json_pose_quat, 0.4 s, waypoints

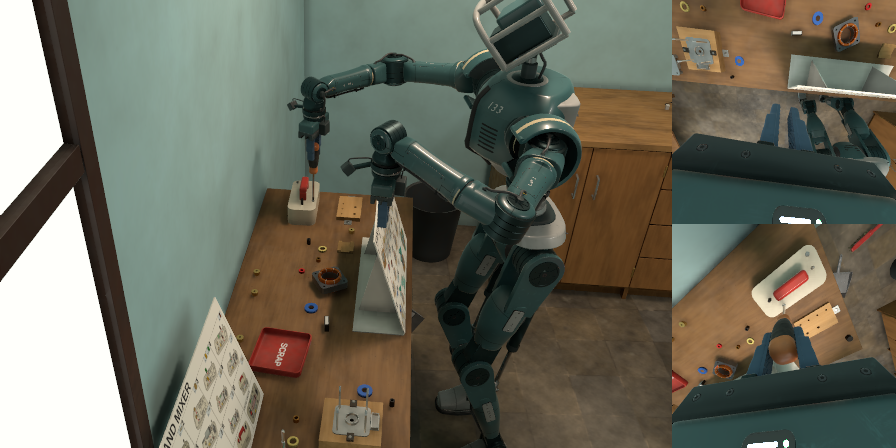R 543 -276 230, 0 -1 -100, -52 -85 0, 29. L 428 298 371, 0 0 -100, -32 -95 0, 13. Base. Camera 684 1620 1275, -9 -82 -56, -99 10 2
{"right": {"position": [0.543, -0.276, 0.230], "rotation": [0.003, 0.962, -0.271, 0.003], "gripper": 0.029}, "left": {"position": [0.428, 0.298, 0.371], "rotation": [0.000, -0.987, 0.160, 0.000], "gripper": 0.013}, "base": [0.000, 0.000, 0.000]}

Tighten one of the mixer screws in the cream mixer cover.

{"right": {"position": [0.543, -0.277, 0.230], "rotation": [0.004, 0.985, -0.171, 0.004], "gripper": 0.000}, "left": {"position": [0.429, 0.298, 0.371]}}
